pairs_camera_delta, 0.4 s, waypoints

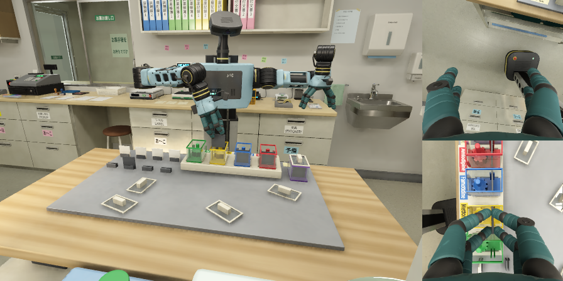R 22 -28 879, 37 90 24, -19 33 -93, 0, tips 18 -9 130, 19 5 129, -19 8 131, -19 -8 131. L 477 -158 1087, 0 94 34, -100 -1 0, 112, tips 19 66 131, 19 -66 131, -19 -66 131, -19 66 131. Base. Camera 1281, 0 -94 -34

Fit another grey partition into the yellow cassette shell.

R: position x=+0 y=+1 z=+0 rotation rx=+0.1 ry=+0.0 rz=+0.0 grip=+1 thumb thumb_x=+0 thumb_y=+8 thumb_z=-4 index index_x=+0 index_y=-12 index_z=-6 middle middle_x=+0 middle_y=-16 middle_z=-8 ring ring_x=+0 ring_y=+16 ring_z=-8 | L: position x=+0 y=+0 z=+0 | base forward=+0 left=+0 turn_left=+0.0
